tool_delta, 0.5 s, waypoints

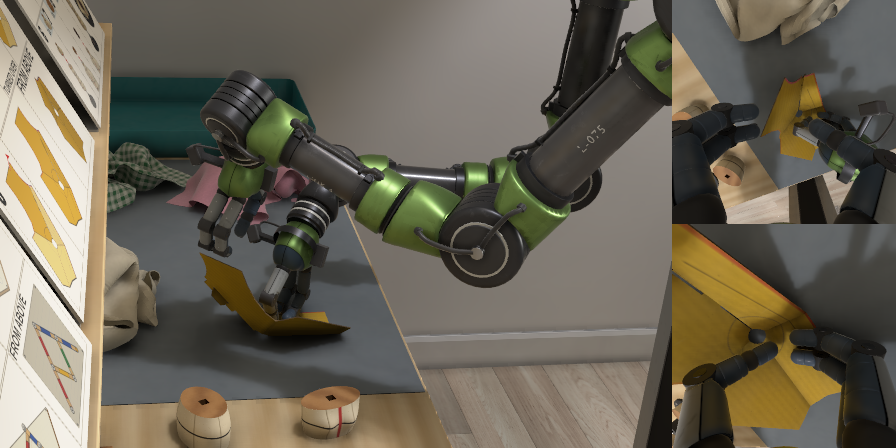R -38 819 1442, -22 94 -25, 35 31 88, 11, tips 0 -15 130, 12 14 130, -12 14 131. L -105 674 1393, -18 98 4, 37 3 93, 48, tips 0 33 129, 12 -32 131, -12 -31 130. Base. Camera 828, 3 41 91, 100 -6 0

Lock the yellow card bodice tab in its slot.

R499501504501500500503t500500500i500500500m500506503 L481459494503511500499t500500500i500500500m500500500 B500500500
